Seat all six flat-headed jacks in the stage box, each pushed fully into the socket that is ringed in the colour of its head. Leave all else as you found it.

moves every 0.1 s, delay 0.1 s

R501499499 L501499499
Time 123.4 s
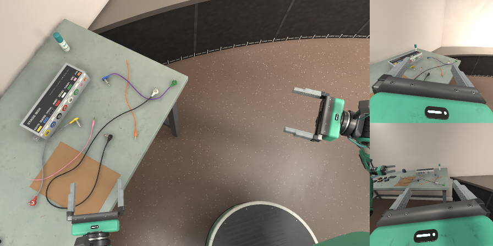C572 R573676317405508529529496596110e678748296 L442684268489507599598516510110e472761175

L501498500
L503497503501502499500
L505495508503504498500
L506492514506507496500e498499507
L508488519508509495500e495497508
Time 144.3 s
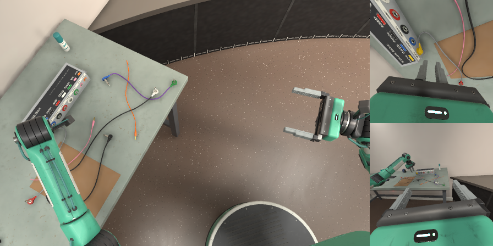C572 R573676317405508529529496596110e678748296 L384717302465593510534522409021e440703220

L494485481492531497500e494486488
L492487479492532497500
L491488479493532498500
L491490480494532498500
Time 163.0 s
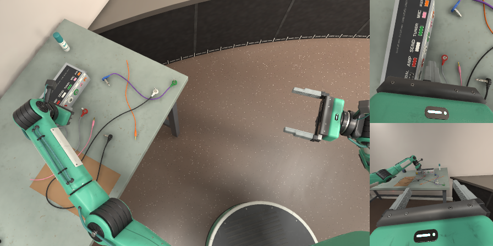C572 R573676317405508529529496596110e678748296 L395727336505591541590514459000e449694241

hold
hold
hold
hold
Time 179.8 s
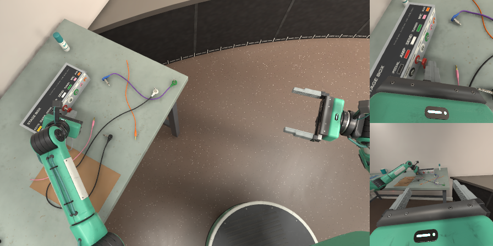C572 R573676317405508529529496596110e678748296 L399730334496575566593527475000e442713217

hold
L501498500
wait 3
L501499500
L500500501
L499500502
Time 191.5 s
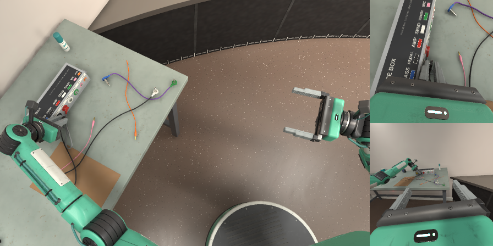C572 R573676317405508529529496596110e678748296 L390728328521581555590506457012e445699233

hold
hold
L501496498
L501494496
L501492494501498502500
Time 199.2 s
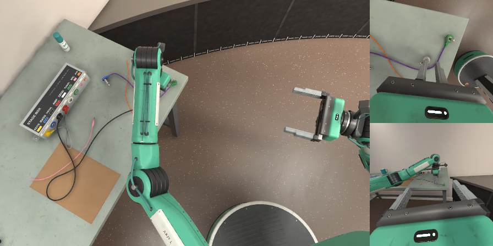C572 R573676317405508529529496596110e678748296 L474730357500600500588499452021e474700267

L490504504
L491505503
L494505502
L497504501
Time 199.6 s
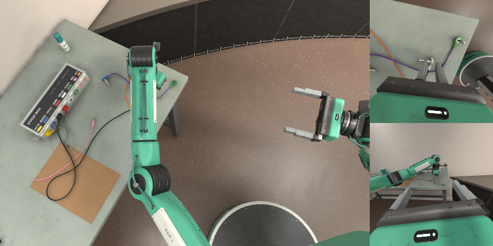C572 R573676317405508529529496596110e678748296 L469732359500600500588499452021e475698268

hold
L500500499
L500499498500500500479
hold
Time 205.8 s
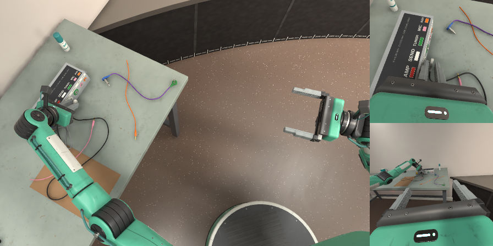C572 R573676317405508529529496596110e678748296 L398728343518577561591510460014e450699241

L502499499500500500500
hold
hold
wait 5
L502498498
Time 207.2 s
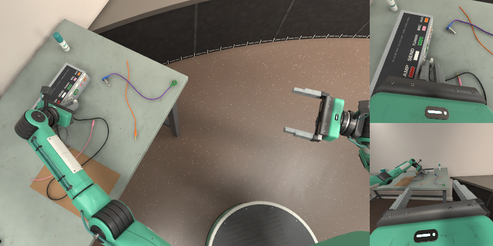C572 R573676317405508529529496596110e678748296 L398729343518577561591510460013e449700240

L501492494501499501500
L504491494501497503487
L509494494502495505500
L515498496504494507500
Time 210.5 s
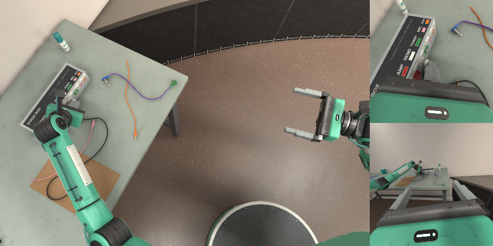C572 R573676317405508529529496596110e678748296 L400730344498573568593526474000e446712228

L494498504
L494499503
L495499503
L494499504
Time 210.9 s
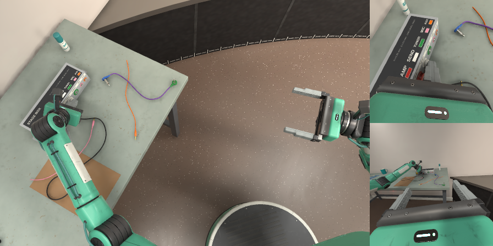C572 R573676317405508529529496596110e678748296 L398730345498573568593526474000e447710230

hold
L500500500500500500500
L500499500501499501500
hold
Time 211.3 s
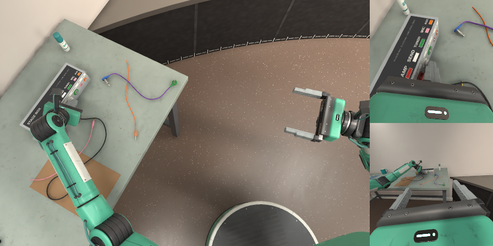C572 R573676317405508529529496596110e678748296 L398730345499574567593525473000e447710231

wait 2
L499499501
hold
L501499500
L505498498
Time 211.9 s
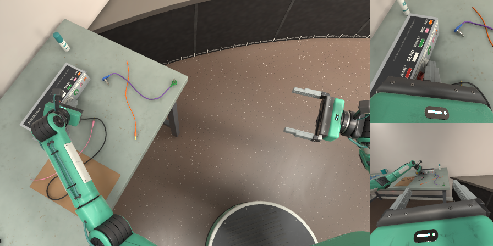C572 R573676317405508529529496596110e678748296 L398730345498573568593526474000e447711230

L513494496500500502500
L521488494498500502521
L530479496494501501500
L536473500491502501500
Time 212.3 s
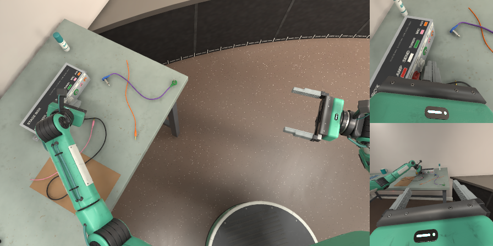C572 R573676317405508529529496596110e678748296 L403728344497574567593528474010e446712227

L541470504490503502500
L545472506490503501500
L547476508490503501500
L548480509490503501500e510484526
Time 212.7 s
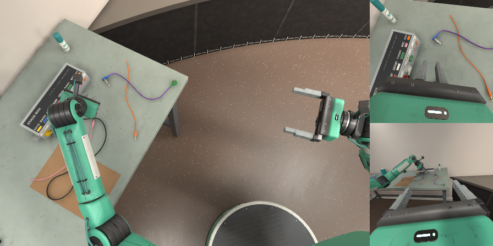C572 R573676317405508529529496596110e678748296 L419717345497582557591525468021e447707232

L550484509490503501500
L551487509490503501500
L552490510490503501500
L552493511490503501500
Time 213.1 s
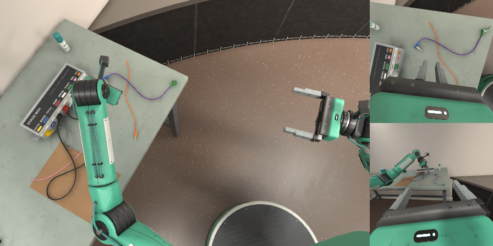C572 R573676317405508529529496596110e678748296 L440711349498590544589521461021e451702242

L552496511490503501500
L551499511490503500500e524489530
L551501511490503500500
L551504511490503501500
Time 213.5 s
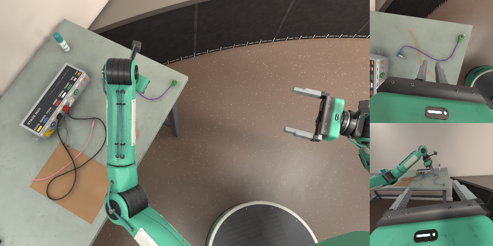C572 R573676317405508529529496596110e678748296 L461709355499595530587516454021e460698254

L551509510489503501500
L550512510489503500500
L546516510489504500500
L542520509488504500500
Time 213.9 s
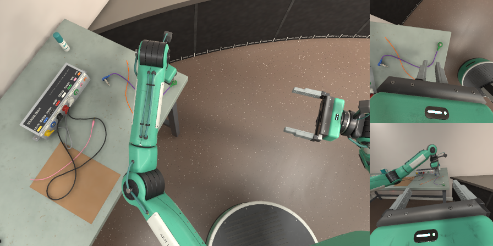C572 R573676317405508529529496596110e678748296 L482713360499599515585509448021e473696267

L532518506490503500500
L521512503493502500500
L509506500
hold
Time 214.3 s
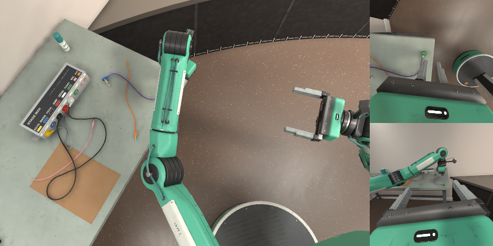C572 R573676317405508529529496596110e678748296 L496720363499600501583501444021e485695275

hold
hold
hold
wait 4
L499505498500501499500
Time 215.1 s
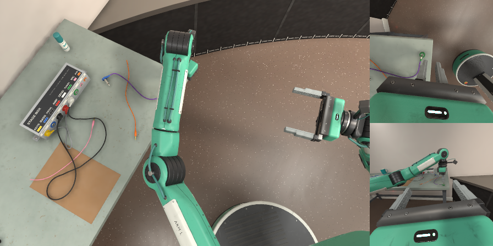C572 R573676317405508529529496596110e678748296 L497721363499600500583501444021e486695275

L498511498e499503500
L497517499e498505498
L496520499
L494517501
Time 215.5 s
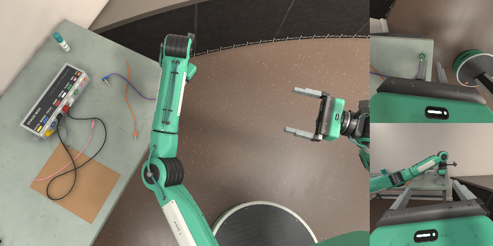C572 R573676317405508529529496596110e678748296 L496728363500600500582500443021e484698274

L492509504
L491502505
L490500505500500500500
L490500506
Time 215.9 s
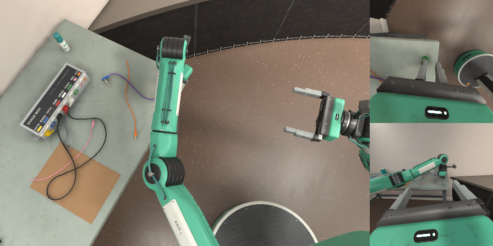C572 R573676317405508529529496596110e678748296 L492730365500600500582500443021e485698274

L490502506
L491504506
L492506504
L494505502
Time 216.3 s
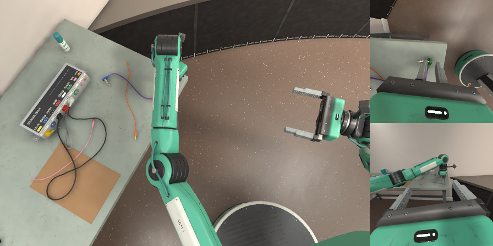C572 R573676317405508529529496596110e678748296 L488732368501600500582499443021e488695276

L497504501
L499501500
L500500499
hold
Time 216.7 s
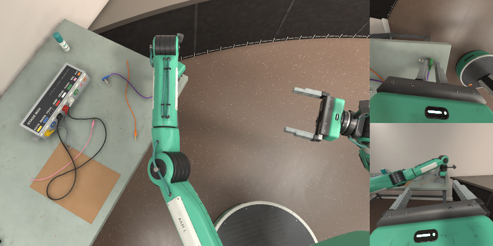C572 R573676317405508529529496596110e678748296 L487733369500600500582500443021e490694277

L500499498500500500479
hold
L501500498
hold
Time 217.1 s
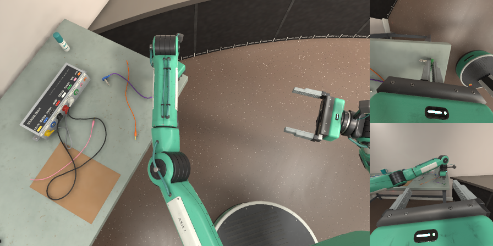C572 R573676317405508529529496596110e678748296 L487733369500600500582500443006e490694277

hold
hold
L500495499
L499489498501500499500
L495475497504499499500
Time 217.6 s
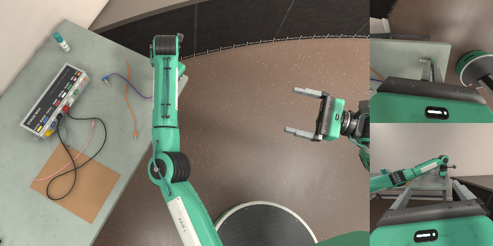C572 R573676317405508529529496596110e678748296 L487733369500600500582500443006e490694277

L489463495507498498500
L480456493509498497500
L471458490510497496500
L463464488511497496500e468494481
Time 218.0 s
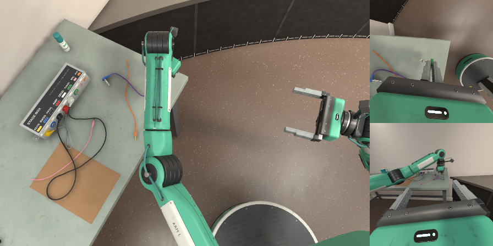C572 R573676317405508529529496596110e678748296 L482720368503600508583502445006e482692273

L457472486511497496500e467497478
L452479485510497496500e470500476
L450486484510498497500e472503477
L448491484509498497500e476504478
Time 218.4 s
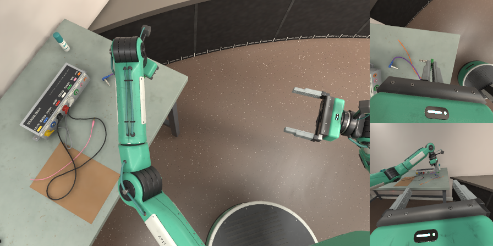C572 R573676317405508529529496596110e678748296 L465707362508597524586506449006e468691264

L448496484509498497500e478505478
L448502485509497496500e480506478
L449507485509497497500e482508479
L450511486510498497500e483509478
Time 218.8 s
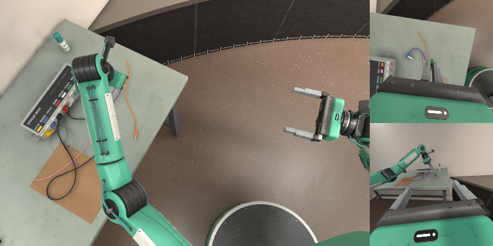C572 R573676317405508529529496596110e678748296 L443706356511592537588508453006e458693253

L452516487510498496500
L454522488510497496500
L459529490510497496500
L465534493510498496500
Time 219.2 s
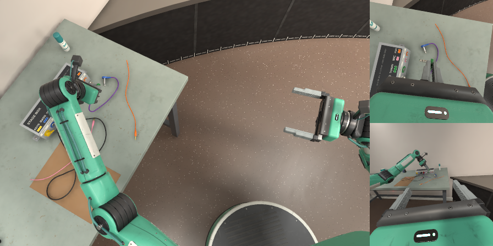C572 R573676317405508529529496596110e678748296 L422713351515585550590509457006e452698244

L473536496509498496500
L483529498507498498500
L491519498505498499500
L497508499
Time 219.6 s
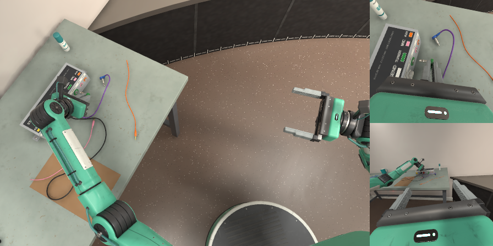C572 R573676317405508529529496596110e678748296 L409728349518577561592510461006e450706239

L500502499
hold
L501499499500500500500
L501498499
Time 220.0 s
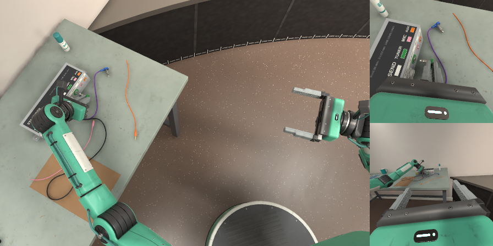C572 R573676317405508529529496596110e678748296 L408730349518576562592510462006e450707239

hold
hold
hold
hold
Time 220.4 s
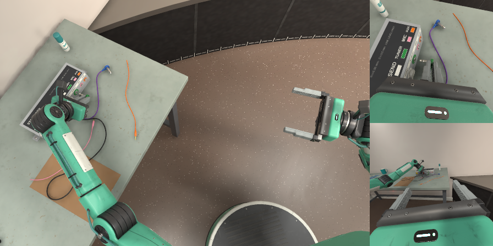C572 R573676317405508529529496596110e678748296 L408730349518576563592510462006e450707239

hold
hold
L501498499500500500508
L500498500501500501500
L499498500501500502500
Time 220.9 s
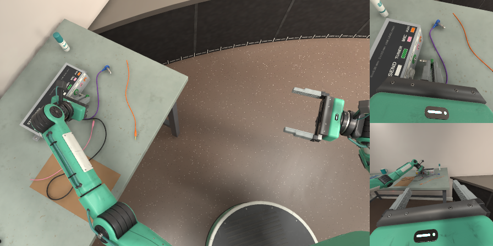C572 R573676317405508529529496596110e678748296 L408730349518576563592510462006e450707239

L497498501501500502500
L497497501501500502500
L497498501
L498499501
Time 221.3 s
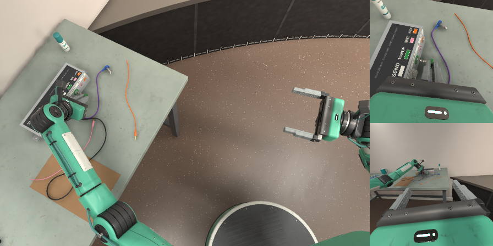C572 R573676317405508529529496596110e678748296 L407730349516576563591513462006e450706239

L498498501
hold
L500497499
L500497498
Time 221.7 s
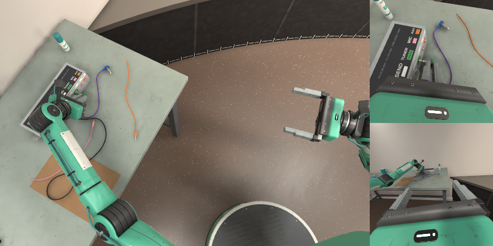C572 R573676317405508529529496596110e678748296 L405730350516576564591513462006e451705241

L499496498
L499496499
L498497500
L497498501
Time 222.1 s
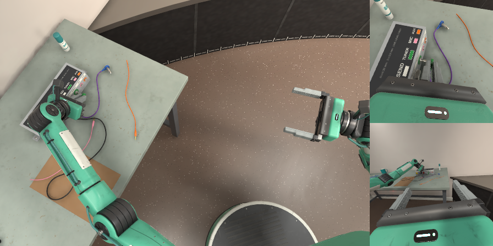C572 R573676317405508529529496596110e678748296 L405729350516576563591513461006e451704241

L497498501
L495498502
L494499503
L502499499500500500508
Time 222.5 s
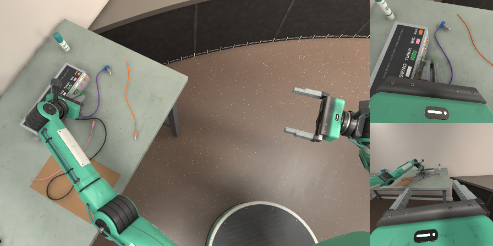C572 R573676317405508529529496596110e678748296 L403729350517576563591512461007e453700245

L505500498
hold
L503500498
R502499499
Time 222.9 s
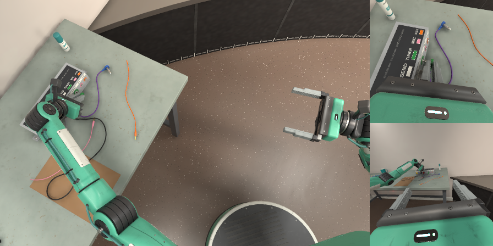C572 R573676317405508529529496596110e678748296 L403729350516576563591513461007e452702243

hold
hold
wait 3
L503499498500500500500
L503498498
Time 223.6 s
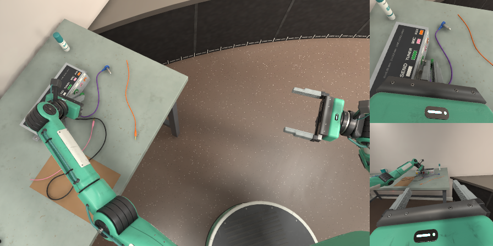C572 R573676317405508529529496596110e678748296 L403729350516576564591513462006e452702243

L501497499
L499497500
L499498501
L498498501
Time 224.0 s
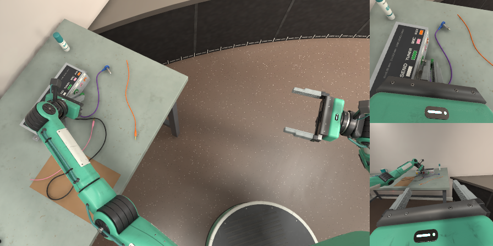C572 R573676317405508529529496596110e678748296 L403728350517576563591512461007e452701243

L498498501
L499498500501500501510
L501499500501500501506
L502499499
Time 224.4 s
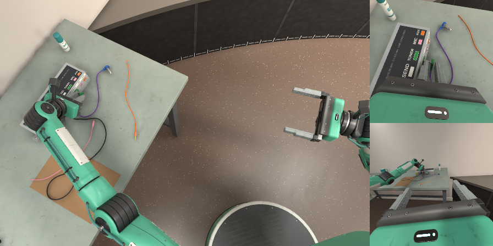C572 R573676317405508529529496596110e678748296 L402728351517575563591513461017e453700245

hold
L502498498
hold
hold
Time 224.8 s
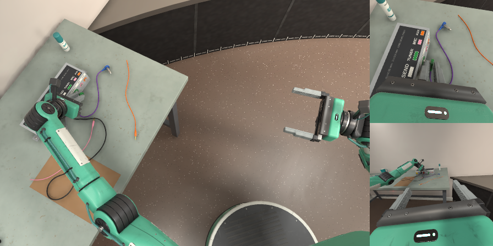C572 R573676317405508529529496596110e678748296 L403728351516575564591513461013e452700244

hold
hold
hold
hold
